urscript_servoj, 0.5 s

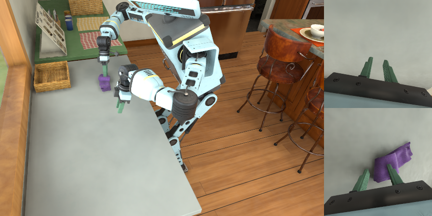R joints 111 62 -107 116 -91 50 -115, 449 -227 828, 10 40 -91, 23 88 41, 51. L joints 113 62 -86 127 76 -85 64, 454 266 941, 26 -1 -97, 3 100 0, 30. Torso joints 410. Base. Camera 596 1180 1741, -28 -70 -65, -94 33 5
servoj([1.9430, 1.0874, -1.8644, 2.0231, -1.5919, 0.8695, -1.9999]) # right
rq_move(138) # right
servoj([1.9652, 1.0885, -1.4985, 2.2241, 1.3238, -1.4847, 1.1134]) # left
rq_move(185) # left
set_torso([0.410])
set_base([0.000, 0.000, 0.0000])

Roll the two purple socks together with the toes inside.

servoj([1.9614, 1.0434, -1.8906, 2.0130, -1.6316, 0.9102, -1.9416]) # right
rq_move(145) # right
servoj([1.9660, 1.0880, -1.4979, 2.2222, 1.3252, -1.4850, 1.1119]) # left
set_base([0.000, 0.000, 0.0001])
